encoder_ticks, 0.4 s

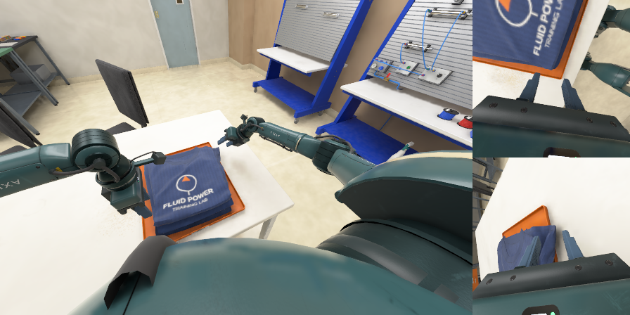R joints 51 36 -56 60 -94 42 13, 656 -232 71, 53 48 -70, 0 -83 -56, 44. L joints 89 35 -96 114 -94 84 -10, 392 102 179, 1 0 -100, -100 -1 -1, 44. Torso joints 402. Base. Camera 102 -34 581, 62 -30 -72, -43 -90 0
2624,2462,1410,2734,984,2525,2196,44,3055,2449,956,3345,976,3006,1933,44,402,0,0,2048

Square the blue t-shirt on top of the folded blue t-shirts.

2631,2410,1410,2659,992,2513,2154,44,3055,2449,956,3345,976,3006,1933,44,402,0,0,2048
